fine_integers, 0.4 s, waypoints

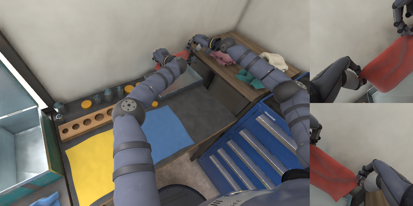R 808 -264 187, 45 15 -88, 83 28 48, 0, tips 17 41 123, 24 55 125, 6 53 125, -10 43 56, -21 42 51. L 770 -66 162, 47 3 -88, -88 -6 -47, 0, tips 15 -34 125, 23 -48 125, 7 -50 126, -10 -43 56, -22 -42 51. Base. Camera 170 213 665, 55 -26 -80, -33 -94 8
80760,-26367,18706,16357,22628,5757,0,1673,4123,12344,2410,5454,12550,563,5269,12458,-971,4281,5632,-2148,4160,5144,76979,-6630,16158,-20055,18675,-4709,0,1511,-3420,12542,2342,-4770,12488,705,-4956,12595,-1012,-4313,5584,-2205,-4216,5088,0,0,0

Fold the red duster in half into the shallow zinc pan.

84678,-25606,17311,16120,22291,6325,0,1573,4827,12085,2308,4949,12341,563,4923,12314,-983,4267,5668,-2111,4159,5172,80911,-5799,14700,-19718,18331,-5117,0,1620,-5450,11862,2102,-4015,12202,551,-4101,12113,-1023,-4335,5566,-2167,-4222,5097,-7,0,-1
